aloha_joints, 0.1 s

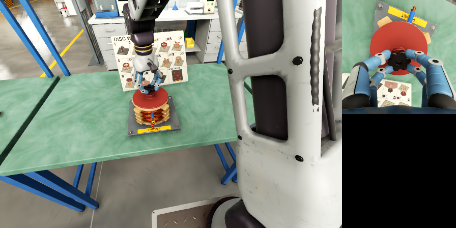R joints -20 25 99 0 57 -90, 802 183 1020, -1 -1 -100, -34 94 0, 27, tips 18 -23 146, 18 20 145, -18 23 146, -18 -20 145. Torso joints 402. Base. Camera 294 176 1374, 68 -12 -72, -17 -99 0
[-0.342, 0.439, 1.725, -0.003, 0.987, -1.577, 0.22, 0.018, -0.023, 0.146, 0.018, 0.020, 0.145, -0.018, 0.023, 0.146, -0.018, -0.020, 0.145, 0.402, 0.000, 0.000, 0.000]

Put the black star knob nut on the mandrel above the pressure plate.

[-0.338, 0.439, 1.728, 0.004, 0.984, -1.035, 0.10, 0.018, -0.014, 0.143, 0.019, 0.009, 0.142, -0.017, 0.008, 0.142, -0.017, -0.010, 0.142, 0.402, 0.000, 0.000, 0.000]
